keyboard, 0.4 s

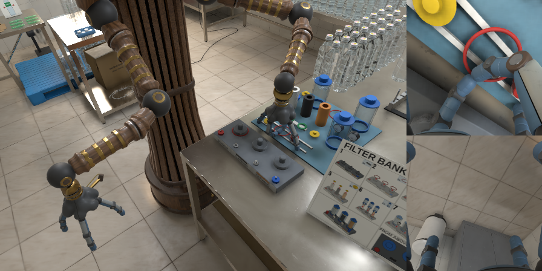R -505 931 532, 0 100 0, 27 0 -96, 195, tips 0 -110 179, 109 0 179, 0 109 179, -109 0 179. L 273 903 922, 0 100 0, 81 0 58, 0, tips 0 8 163, 118 0 176, 0 -10 163, -119 0 176. Base. Camera 924, -6 69 72, 100 8 0

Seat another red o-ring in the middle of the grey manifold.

L> r5 z4 thumb 0 6 2 middle 0 -6 2
